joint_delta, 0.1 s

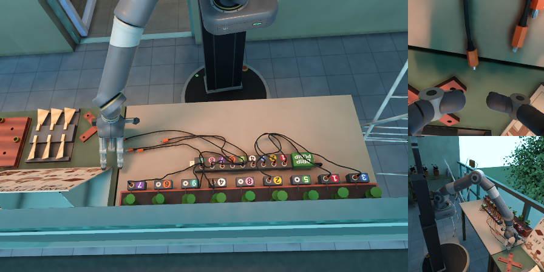R joints 44 53 -7 89 -24 27 -41, 468 -552 44, 3 -34 -94, 100 3 2, 23, tips 0 -24 158, 30 124 157, 0 22 160, -30 125 157. Torso joints 742. Base. Camera 961 -172 1009, -42 0 -91, 13 99 -7

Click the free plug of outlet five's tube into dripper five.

R496502496502497496501501t500500500i500500500m500500500r500499501 B500500500
